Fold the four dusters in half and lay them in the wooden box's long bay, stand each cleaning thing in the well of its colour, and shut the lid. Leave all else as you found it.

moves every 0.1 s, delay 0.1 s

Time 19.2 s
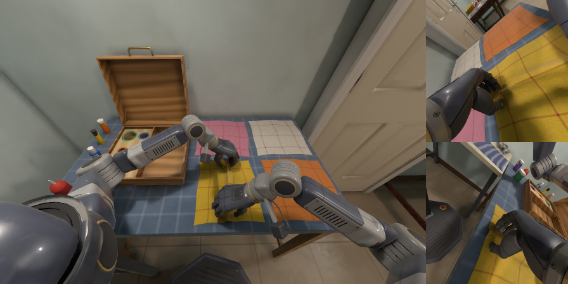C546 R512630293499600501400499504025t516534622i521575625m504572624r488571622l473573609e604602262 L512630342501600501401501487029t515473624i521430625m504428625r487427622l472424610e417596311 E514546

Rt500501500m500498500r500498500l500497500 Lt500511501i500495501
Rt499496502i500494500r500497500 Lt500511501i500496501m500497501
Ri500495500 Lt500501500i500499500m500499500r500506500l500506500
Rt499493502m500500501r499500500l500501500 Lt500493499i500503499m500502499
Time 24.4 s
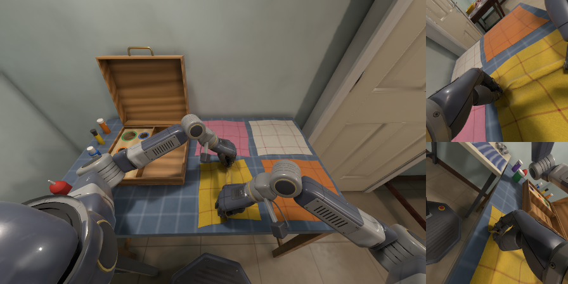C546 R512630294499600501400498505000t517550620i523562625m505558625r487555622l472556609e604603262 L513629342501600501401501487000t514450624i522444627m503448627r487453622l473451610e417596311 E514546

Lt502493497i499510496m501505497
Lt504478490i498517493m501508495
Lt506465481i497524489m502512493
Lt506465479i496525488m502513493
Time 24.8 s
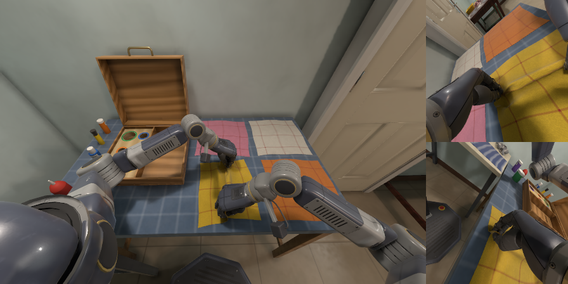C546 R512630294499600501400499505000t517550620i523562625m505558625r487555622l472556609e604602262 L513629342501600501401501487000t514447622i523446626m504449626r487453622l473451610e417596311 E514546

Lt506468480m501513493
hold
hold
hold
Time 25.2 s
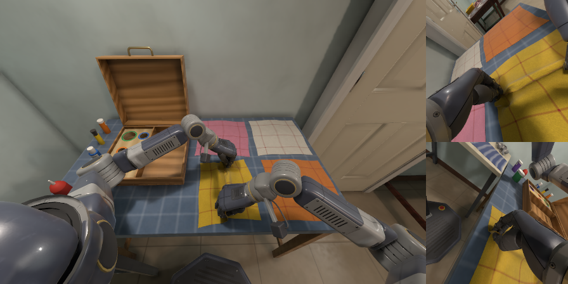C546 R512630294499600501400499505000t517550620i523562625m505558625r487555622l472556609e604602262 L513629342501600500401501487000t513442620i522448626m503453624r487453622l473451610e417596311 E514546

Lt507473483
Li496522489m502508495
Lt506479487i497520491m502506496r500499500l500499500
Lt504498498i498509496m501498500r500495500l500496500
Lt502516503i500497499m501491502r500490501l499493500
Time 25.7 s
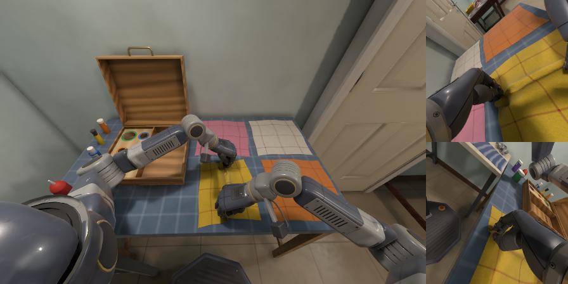C546 R512630294499600501400499505000t517550620i523562625m505558625r487554622l472556609e604602262 L513629342501600500401501487000t514440620i522448626m504457622r487452622l473451610e417596311 E514546

Lt501522505i500494501m500486504r500492500l500491500
Lt501522505i499494500m500489504r500494500l500493500
Lm499488505
Li498493501
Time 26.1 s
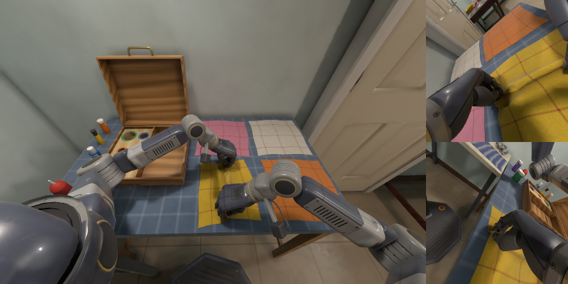C546 R512630294499600501400499505000t517550620i523562625m505558624r487554622l472556609e604602262 L512630342501600500401501487000t515443618i523448625m505457618r487444622l473442609e417596311 E514546

Lt500519507i498492502m499487507r500501500l500501500
Lt501523507i498488502m499484507r500497500l500497500
Li498486502
Li498486502
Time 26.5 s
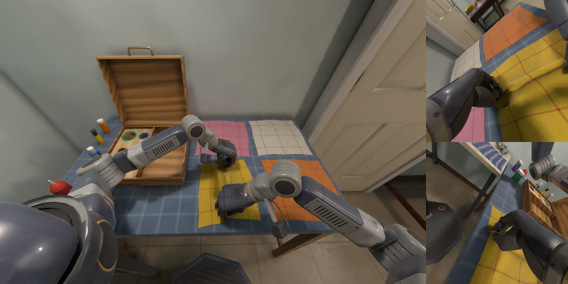C546 R512630294499600501400499505000t517550620i523562625m505558624r487554622l472556609e604602262 L512630342501600500401501487000t514444617i522445623m505457617r487440622l472439609e417596311 E514546

L500500500i499492502m499484508
Li499495502m499484508
L500500499t501521508i499496502m499484509r500501500l500501500
Lt501525508i500491502m499484508r500497500l500497500
Li500489503
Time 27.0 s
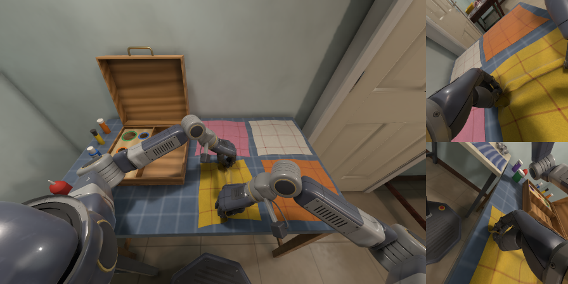C546 R512630294499600501400499505000t517550620i523562625m505558624r487554622l472556609e604602262 L512630342501600500401501488000t514444616i522445624m505457617r487440622l472438609e417596311 E514546

Li499487503
L500500499i499486503
Lt500525508i499485503
Li498486502
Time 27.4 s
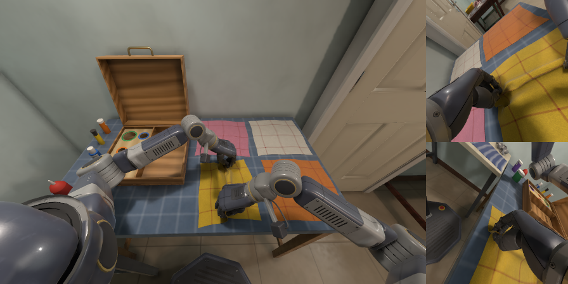C546 R512630294499600501400499505000t517550620i523562625m505558624r487554622l472556609e604603262 L512630342501600500401501488000t517455621i522439625m504450621r487437622l472435609e417596311 E514546

Lt499508502i498490502m500492502
Lr500501500
Lt500507501i499491501m500493501r500497500l500497500
L500501500
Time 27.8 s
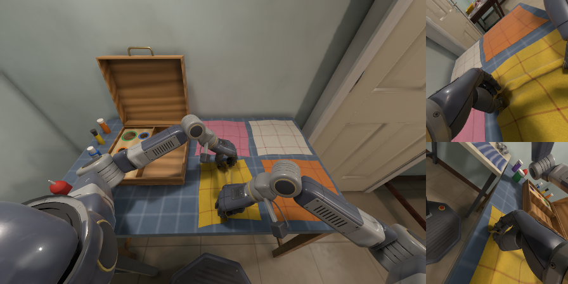C546 R512630294499600501400499505000t517550620i523561625m505558624r487554622l472556609e604603262 L512629342501600500401501488016t515468624i520434626m504439625r487437622l472435609e417596311 E514546

L500500500t500507500i500492500
Lt500506500i501495500
Lt500508500i501495500m500496500r500497500l500497500
Li501497500
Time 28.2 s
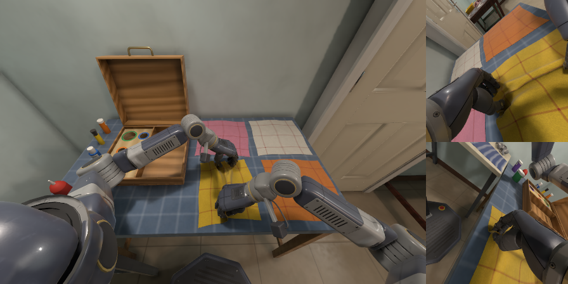C546 R512630294499600501400499505000t517550620i523561625m505558624r487554622l472556609e604602262 L512629342501600500401501488029t515474624i520427626m504435625r487434622l472432610e417596311 E514546

Lt500508500i501495500m500492500r500495500l500495500
Li501497500
Lt500508500i501495500m500491500r500495500l500494500
Lm501493500
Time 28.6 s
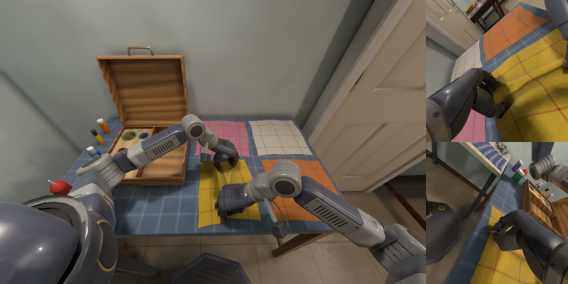C546 R512630294499600501400499505000t517550620i523561625m505558624r487554622l472556609e604602262 L512629342501600500401501488040t515481624i521424626m504428625r487429622l472427610e417596311 E514546

Lt500505500i501494499m501491500r500495500l500494500
Lt500501500i500497499m500492500r500496500
Lt500501500i500499499m500492499r500494500l500495500
L500500499t500502500i499500500m499493499
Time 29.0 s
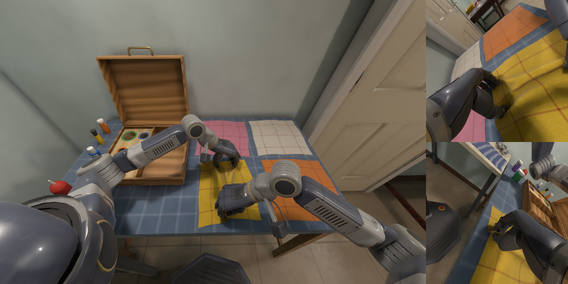C546 R512630294499600501400499505000t517550620i523561625m505558624r487554622l472556609e604602262 L512629342501600500401501488051t515486624i522419625m505419625r487423622l472420610e417596311 E514546

Lt500505501i499498501m499492500r500495500l500495500
Li500499501m499496501r500498500l500498500
Lt500509500i500495500m500493501r500495500l501497500
Lt500509500i500495500l501497500
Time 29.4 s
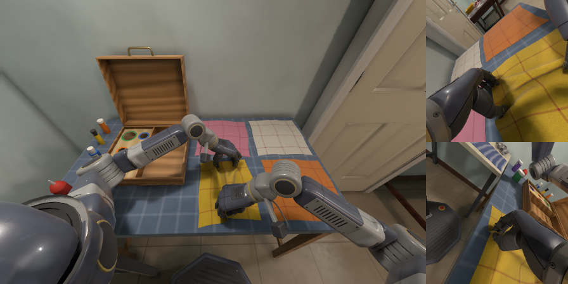C546 R512630294499600501400499505000t517550620i523562625m505558624r487554622l472556609e604602262 L512629342501600500401501488057t515488625i521418626m504413624r487418622l472416610e417596311 E514546

Ll500497500
Li500499500m500497501
Lt500499500i500501500m500498501r500503500l500503500
Lt501488500i500506500m500503501r500504500
Lt501476498i500512500m500506500
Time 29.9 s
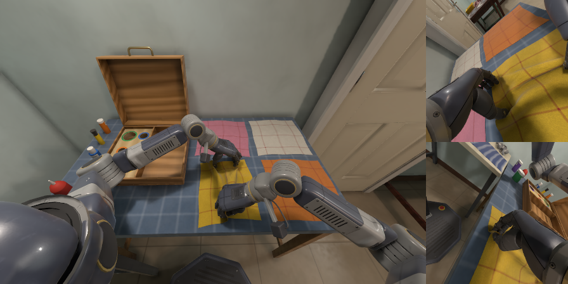C546 R512630294499600501400499505000t517550620i523561625m505558624r487554622l472556609e604603262 L512629342501600500401501487066t515494625i521415625m504411625r487416622l473415610e417596311 E514546

Lt502470495i500515499m500509499l500501499
Lt501479496i500512498m500511499r500506500l500506500
Lt500492498i500508498m500511499r500511500l500511500
Lt499503501i500504500m500508500r500512500l500511500
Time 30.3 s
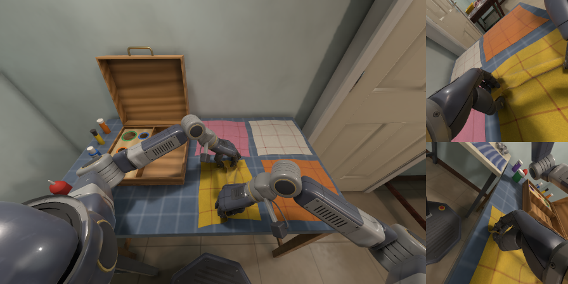C546 R512630294499600501400499505000t517550620i523561625m505558624r487554622l472556609e604602262 L512630342501600500401501488024t516465621i521430624m504421624r487421622l473419609e417596311 E514546

Lt499507502i500501501r500509499l500509500
Lm500503501r500505499l500505500
Lt500505501r500504500l500504500
Lt500503501
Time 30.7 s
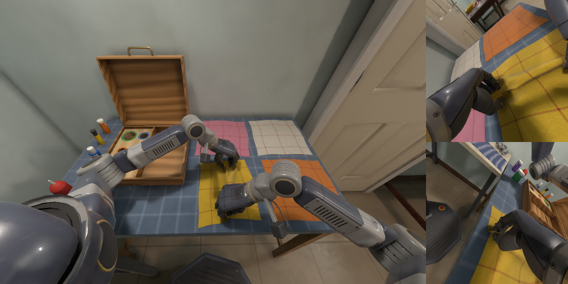C546 R512630294499600501400499505000t517550620i523562625m505558624r487554622l472556609e604602262 L512630342501600500401501488026t515471623i521432625m504427625r487432621l472430609e417596311 E514546

Lt500503501
hold
Lr500501500l500501500
Lt500501500
hold
L500500499500500499500t500503501i500498501m500499500r500497500l500498500
L500500499500500498500t500507501i500494501m500497500r500492500l500492500
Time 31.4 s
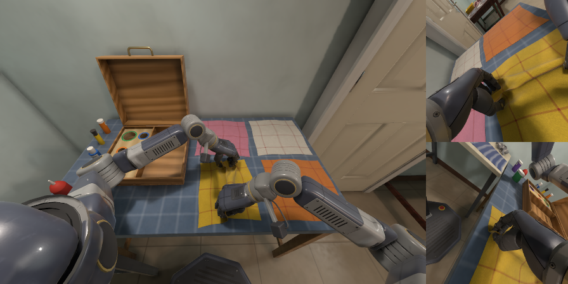C546 R512630294499600501400499505000t517550620i523562625m505558624r487554622l472556609e604602262 L512629342501600500401501488029t515474624i521432625m504428625r487435622l472433609e417596311 E514546

L500500499500500498500t500509500i500491500m500495500r500489500l500488500
L500500499501499498500t500510500i500492500r500490500l500490500
L500500499501499497500t500510500
L500501499500500497500t500506501i501500500m500501500r500499500l500499500
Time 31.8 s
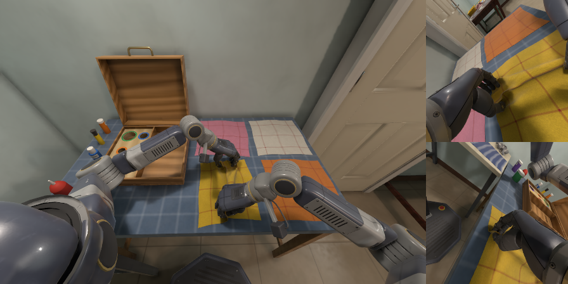C546 R512630294499600501400499505000t517550620i523562625m505558624r487554622l472556609e604603262 L513629342505600501401505487042t515480624i521423625m504423625r487423622l472421610e416598309 E514546

Lt500506501i500501500m500501500
hold
hold
Lt501501501i500503500m500503500r500503500l500502500
Lt501491499i500505499r500506500l500506500
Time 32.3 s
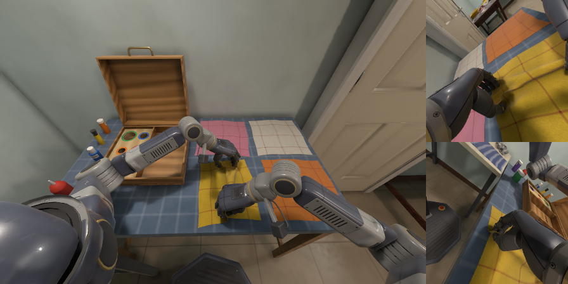C546 R512630294499600501400499505000t517550620i523562625m505558624r487554622l472556609e604603262 L513629342507600501401507487042t514481624i521424625m504424625r487424622l472421610e416598309 E514546

Lt502478495i500511498m500506499l500506500
Lt503471492i499515497m500507498r500505500l500506500
Lt502477493m500507498r500504500l500505500
L500500499t501493498i500506499m500505499r500505500l500506500
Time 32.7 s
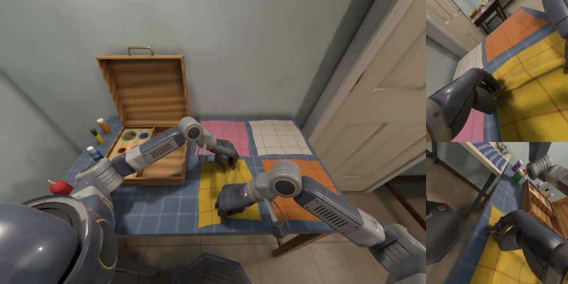C546 R512630294499600501400499505000t517550620i523561625m505558624r487554622l472556609e604602262 L513630342506600501401506487009t517459619i520437623m504431624r487430622l472428610e416599308 E514546

L500501499t499505503i500500501m500503501r500506500l501506500
Lt499509504i501498501r500505500l501505500
L500501499t499509504i500498501r500504500l500504500
Lt499507503i500498501r500503500l500503500
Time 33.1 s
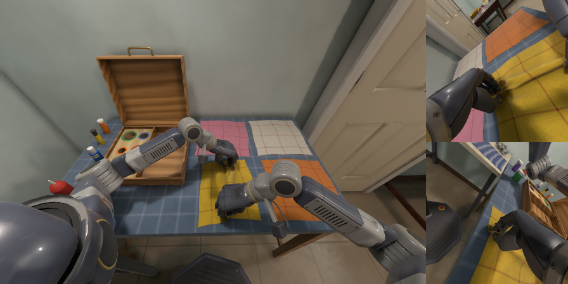C546 R512630294499600501400499505000t517550620i523562625m505558624r487554622l472556609e604602262 L513630342507600501401507487010t516461621i521438624m504435624r487437622l472436610e416599308 E514546

L500502499t499506502i500498501m500500501
Lt499507502r500502500
Lt499507502
Lt499508503i500498501m500498501r500499500l500499500
Lt499511503i500496501m500496501r500494500l500495500
Lt499513503i500494501m500495501r500492500l500492500
Lt499514502r500493500l500493500
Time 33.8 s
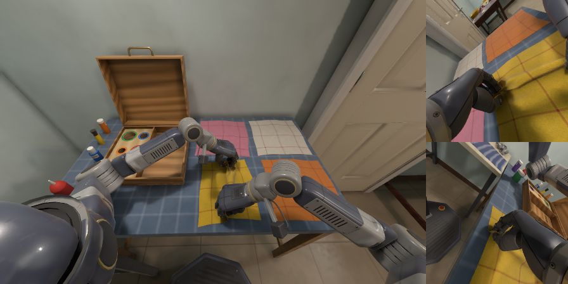C546 R512630294499600501400499505000t517550620i523562625m505558624r487554622l472556609e604603262 L513630342507600501401507487012t516462622i521435625m504435625r487436622l472434610e416599308 E514546

L498502500t499516502i500496500m500496500
Lt499517503
Lt499517503
L498503499t499510503i500502500m500501501r500502500l500502500
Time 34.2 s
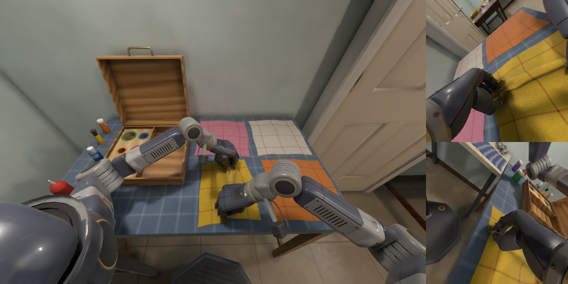C546 R512630294499600501400498505000t517550620i523562625m505558624r487554622l472556609e604603262 L513630342507600501401507487022t516468622i521431625m504431625r487431622l472429610e416599308 E514546

Lt500500501i500504500m500501500r500505500l500504500
Lt501489497i500508498m500504499
L498503499t502482494i500511497m500506498r500504500l500504500
L500502499i500509497m500506498
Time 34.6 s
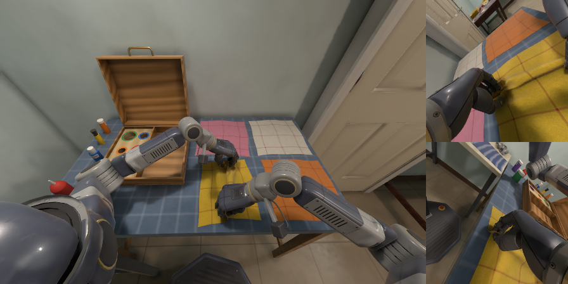C546 R512630294499600501400499505000t517550620i523561625m505558624r487554622l472556609e604603262 L513630342506600501401506487010t516461621i521439624m504434624r487436622l472433610e416599308 E514546

Lt501487496i500507499m500505499r500502500l500503500
Lt500495499i500505499r500502500l500503500
L499501499t500498500i500503500r500503500
Lt499501501i500502500m500501501r500503500l500503500
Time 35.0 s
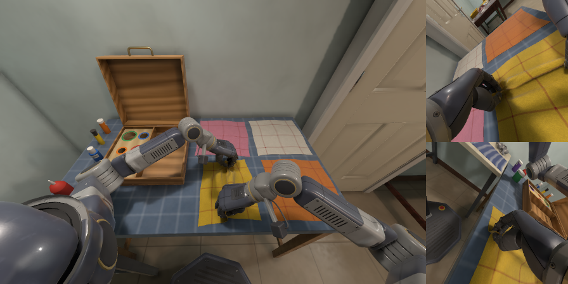C546 R512630294499600501400499505000t517550620i523561625m505558625r487554622l472556609e604602262 L513630342507600501401507487001t517455620i521440624m504438623r487438622l472437610e416599308 E514546

L500502499t499504502i500501500m500500501r500503500
L500503499t499506503i500500501l500502500
Lt499506503i500499501r500502500l500502500
Li500498501m500499501
Lt499507502r500500499l500500499
L499503499t499510502i500498501m500501501r500497500l500497500
Lt499511503r500497500
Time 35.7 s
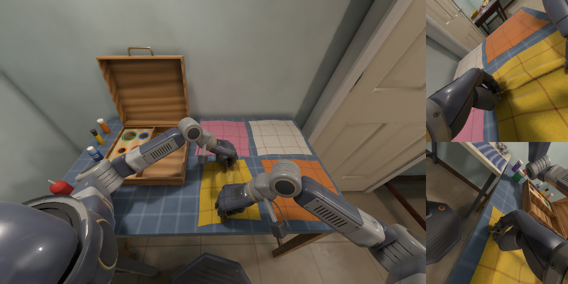C546 R512630294499600501400499505000t517550620i523561625m505558625r487554622l472556609e604603262 L513630342507600501401507487002t516458622i521441624m504439624r487442621l472440609e416599308 E514546

L499502499t499508503i500499501m500501501r500499500l501500500
Lt500499500i500501500r500504500l501504500
L499503499t501488496i500507498m500503499
Lt502482493i500511496m500505498r500504500l500503500
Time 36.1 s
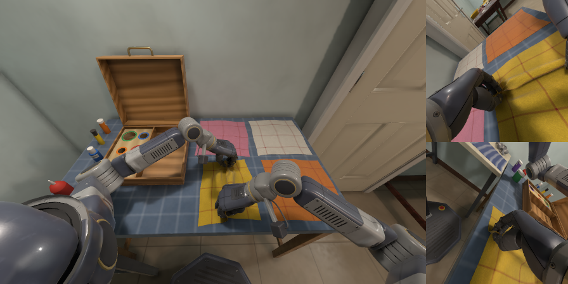C546 R512630294499600501400499505000t517550620i523561625m505558625r487554622l472556609e604603262 L513630342507600501401507487004t516459622i521441625m504440625r487442622l473440609e416599308 E514546

Lt502482493i499511496m500506498
Lt502478489i499514494m500507497l500501500
Lt503475486i499517493m500508496r500501500l500502500
Lt504472484i499519492m501509496r500501500
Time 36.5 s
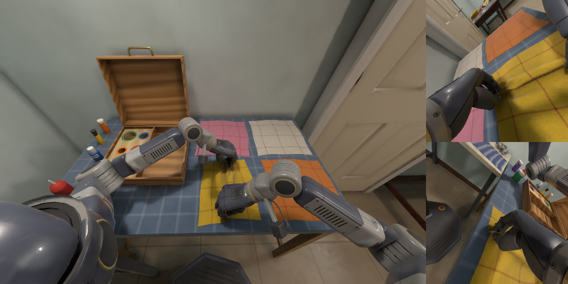C546 R512630294499600501400499505000t517550620i523561625m505558625r487554622l472556609e604603262 L513630342507600501401507487000t516456622i521441625m504442624r487445622l473442609e416599308 E514546

hold
Lt504471484i499520492r500501500
L499502501t504471483m500509496
L499502501i501521491r500501500l500501500
hold
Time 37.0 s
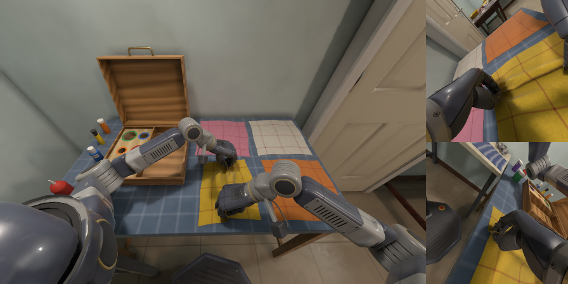C546 R512630294499600501400499505000t517550620i523561625m505558625r487554622l472556609e604603262 L513630342507600501401507487000t515455622i518441625m504443624r487446622l473444609e416599308 E514546

Lr500501500
hold
Li494520491
hold
hold
